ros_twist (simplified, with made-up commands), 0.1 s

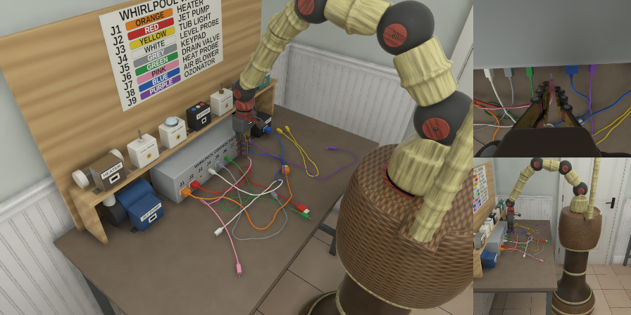R 645 -40 917, -1 0 -100, 0 -100 0, 12. Base. Camera -1 813 1777, 48 -60 -64, -78 -62 -1

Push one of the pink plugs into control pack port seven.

twist: {linear: {x: 0.026, y: 0.003, z: -0.021}, angular: {x: 0.00, y: 0.00, z: 0.00}}
gripper: {position: 0.000}
cmd_vel: {linear: {x: 0.000, y: 0.000}, angular: {z: 0.00}}
